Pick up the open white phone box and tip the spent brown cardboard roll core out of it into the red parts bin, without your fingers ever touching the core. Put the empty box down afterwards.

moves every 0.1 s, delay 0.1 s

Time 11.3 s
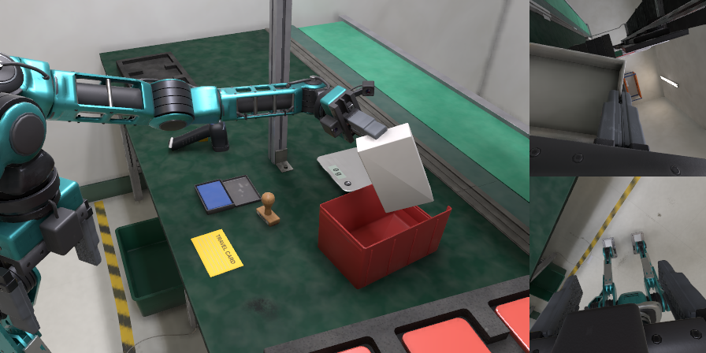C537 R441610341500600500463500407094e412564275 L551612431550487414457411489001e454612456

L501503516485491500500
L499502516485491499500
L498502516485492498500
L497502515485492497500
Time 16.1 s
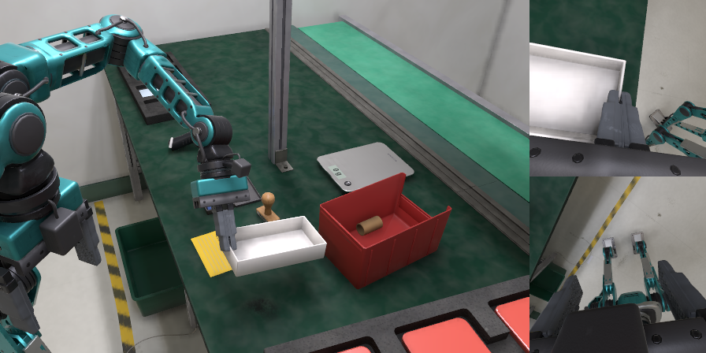C537 R441610342500600500463500407094e412564275 L484663408516578440409489460001e425592489

L502551502507500494500
L501545501504500496500
L500536501
L500523501
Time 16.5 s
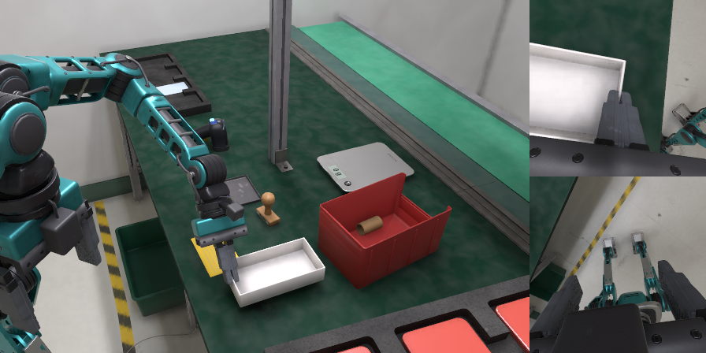C537 R441610342500600500463500407094e412564275 L484684408522582447408499460001e422611485

L501513500
L500505500
hold
hold
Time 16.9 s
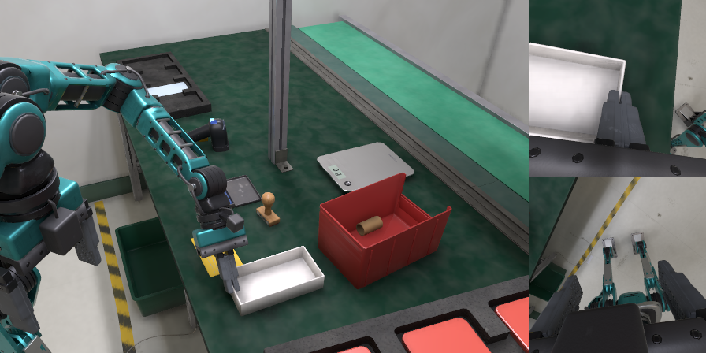C537 R441610341500600500463500407094e412564275 L484689408523582448408500460001e422616483

L500501500500500500520
hold
hold
hold
hold
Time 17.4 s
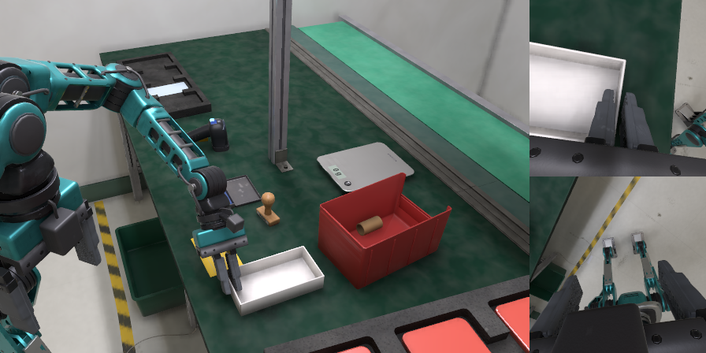C537 R441610341500600500463500407094e412564275 L484689408523582448408500460017e422616483

hold
L500498501500500500518
L499489504
L497477507500500500540
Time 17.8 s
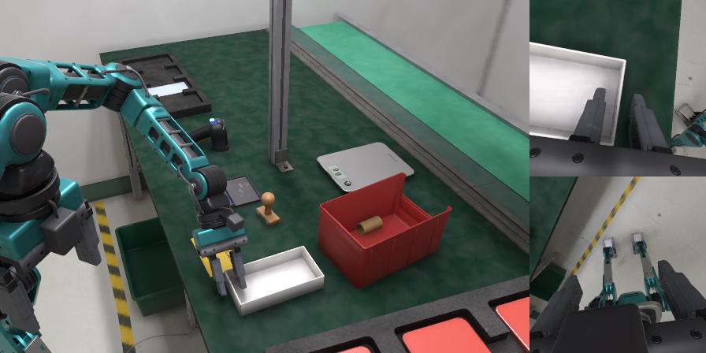C537 R441610341500600500463500407094e412564275 L484688409523582447408500460035e422616483

L495466511500500500540
L494460514500500500540
L494460512500501500537
L494465509
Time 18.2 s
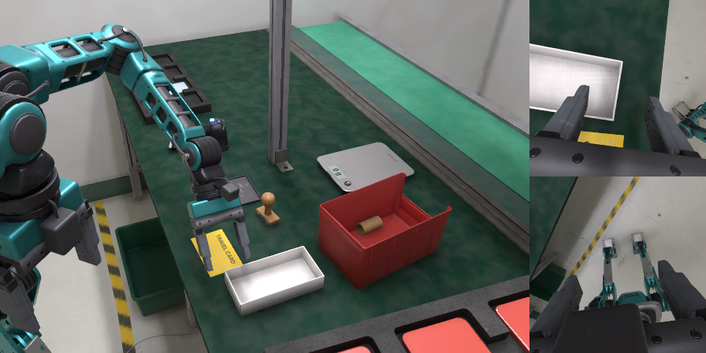C537 R441610342500600500463500407094e412564275 L482673414523582448408500460071e423597489

L497480505500500500500
L500494502
hold
hold
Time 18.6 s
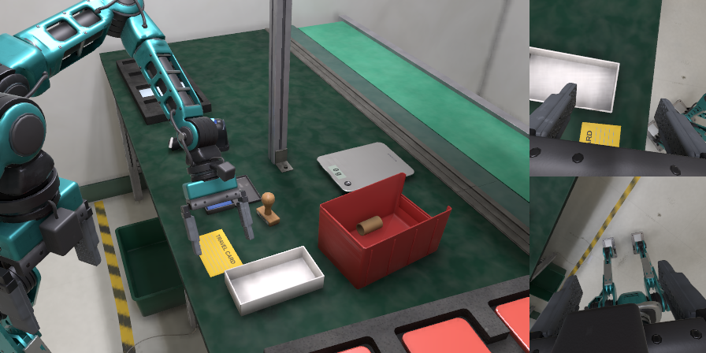C537 R441610342500600500463500407094e412564275 L481665416523582448408500460094e428576487

hold
hold
hold
hold
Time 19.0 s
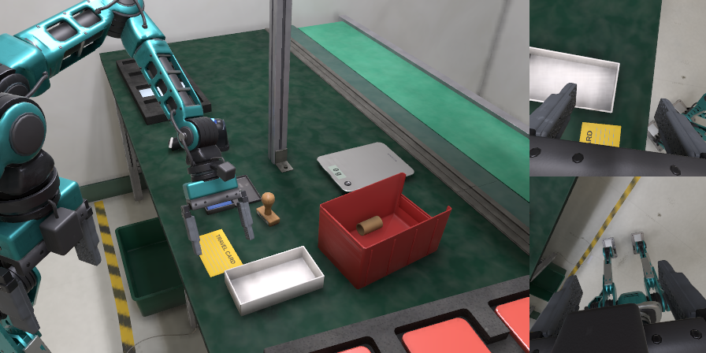C537 R441610341500600500463500407094e412564275 L481666416523582448408500460094e428576487

hold
hold
hold
hold
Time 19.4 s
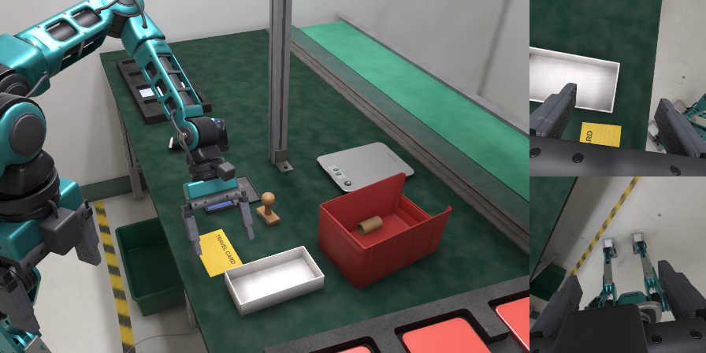C537 R441610341500600500463500407094e412564275 L481666416523582448408500460094e428576487

done
